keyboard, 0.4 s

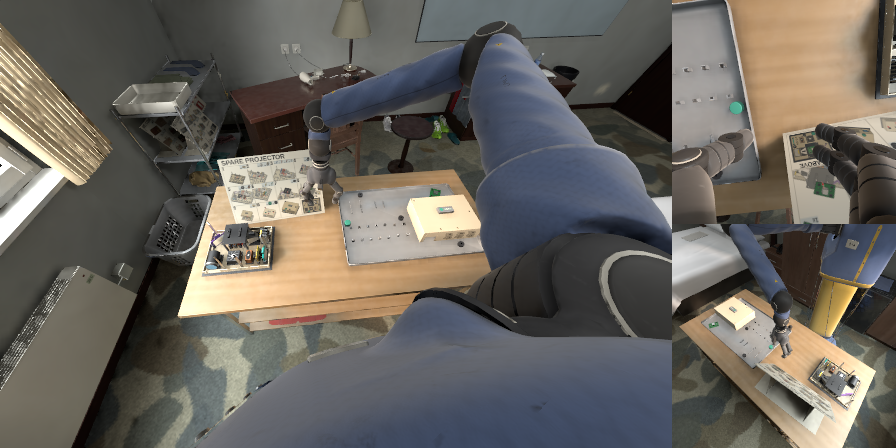R -58 698 656, -1 100 0, -100 -2 7, 79, tips 0 -52 176, 15 50 178, -15 50 178. Base. Head -26 53. Camera 1650, 0 80 60, 100 0 0

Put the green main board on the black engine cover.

> d108 f8 w34 e3
